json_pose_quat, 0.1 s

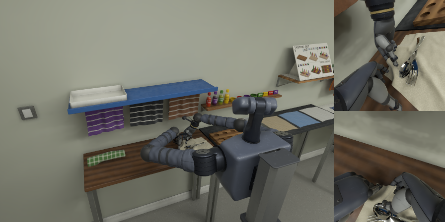R 634 62 877, -45 41 -79, 88 3 -48, 20, tips 15 23 124, 15 71 125, 7 44 74, -9 40 66, -21 39 59. L 601 121 865, -6 -6 -100, -88 47 3, 67, tips 15 12 123, 15 -97 126, 6 -43 74, -10 -40 66, -22 -39 59. Base. Camera -568 616 1816, 84 -29 -45, -32 -95 -1
{"right": {"position": [0.634, 0.062, 0.877], "rotation": [0.320, -0.696, -0.642, 0.028], "gripper": 0.020, "thumb": [0.015, 0.023, 0.124], "index": [0.015, 0.071, 0.125], "middle": [0.007, 0.044, 0.074], "ring": [-0.009, 0.040, 0.066], "little": [-0.021, 0.039, 0.059]}, "left": {"position": [0.601, 0.121, 0.865], "rotation": [0.042, 0.513, -0.857, 0.009], "gripper": 0.067, "thumb": [0.015, 0.012, 0.123], "index": [0.015, -0.097, 0.126], "middle": [0.006, -0.043, 0.074], "ring": [-0.010, -0.040, 0.066], "little": [-0.022, -0.039, 0.059]}, "base": [0.000, 0.000, 0.000]}

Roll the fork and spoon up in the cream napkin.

{"right": {"position": [0.635, 0.062, 0.876], "rotation": [0.320, -0.696, -0.642, 0.031], "gripper": 0.015, "thumb": [0.015, 0.027, 0.124], "index": [0.015, 0.067, 0.125], "ring": [-0.010, 0.040, 0.066]}, "left": {"position": [0.600, 0.122, 0.861], "rotation": [0.046, 0.513, -0.857, 0.003], "gripper": 0.066, "index": [0.016, -0.094, 0.126], "ring": [-0.011, -0.040, 0.066], "little": [-0.021, -0.039, 0.059]}}
